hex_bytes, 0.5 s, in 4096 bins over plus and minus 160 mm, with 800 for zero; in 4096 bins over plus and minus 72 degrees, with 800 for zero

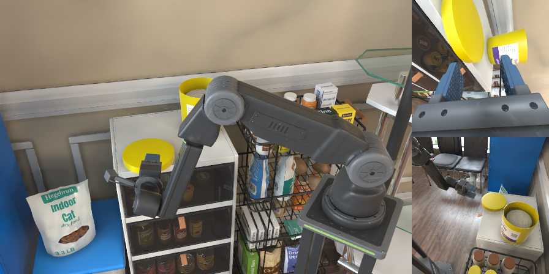R -149 693 868, -6 21 98, 11 -97 22, 59. Camera 1553, 0 56 83, 100 0 0

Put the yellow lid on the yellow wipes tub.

80A61697E6EF8D07475FE
